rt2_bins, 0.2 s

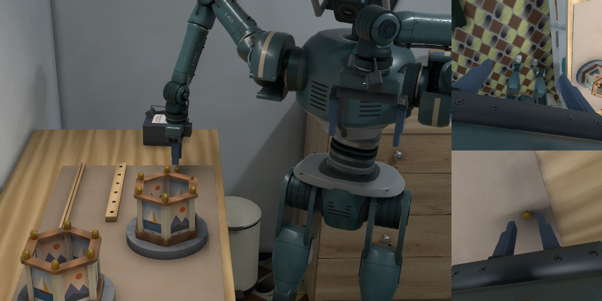R 9 -516 59, 1 0 -100, -96 -26 -1, 36. L 486 113 439, 0 0 -100, 0 -100 0, 110. Base. Camera 1663 298 934, -84 -33 -42, -38 93 2

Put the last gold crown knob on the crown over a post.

0 127 128 125 128 128 128 172 128 128 128 128 128 128 0 128 128 128
